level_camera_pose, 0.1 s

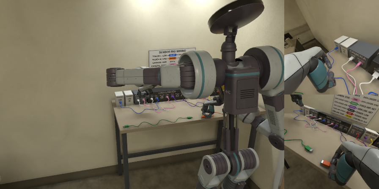R 483 813 1603, -24 96 -10, -38 0 92, 0, tips 24 46 133, 28 66 135, 9 54 82. L 9 696 1723, 1 97 26, 100 0 -6, 4, tips 24 -40 133, 26 -76 135, 9 -54 92. Base. Camera 817, -1 36 93, 100 2 0
R621703651476596490462500592000t500500500i500500500m500500500 L502674681501597526600500494004t500500500i500500500m500500500 B500500500

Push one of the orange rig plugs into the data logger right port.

R619696653475596491466500594000t501506497i501494496m500501497 L496668680501597526600500494004t500499500
